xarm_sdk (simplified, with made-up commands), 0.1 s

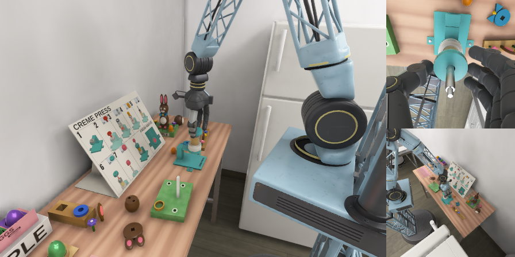R 524 -43 176, 0 0 -100, 33 -94 0, 56, tips 0 -41 176, 30 37 178, 0 38 178, -30 37 178. Base. Camera 54 672 603, 50 -74 -45, -82 -57 3
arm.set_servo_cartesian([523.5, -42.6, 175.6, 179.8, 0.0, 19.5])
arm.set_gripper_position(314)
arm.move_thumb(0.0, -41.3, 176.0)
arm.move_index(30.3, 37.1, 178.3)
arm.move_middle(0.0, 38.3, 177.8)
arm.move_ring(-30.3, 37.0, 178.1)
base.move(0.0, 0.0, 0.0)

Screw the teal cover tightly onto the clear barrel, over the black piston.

arm.set_servo_cartesian([523.5, -42.6, 175.7, 179.8, 0.0, 19.0])
arm.set_gripper_position(232)
arm.move_thumb(0.0, -29.2, 176.0)
arm.move_index(30.3, 25.1, 178.3)
arm.move_middle(0.0, 36.3, 177.8)
arm.move_ring(-30.3, 26.0, 178.1)
base.move(0.2, 0.0, 0.0)
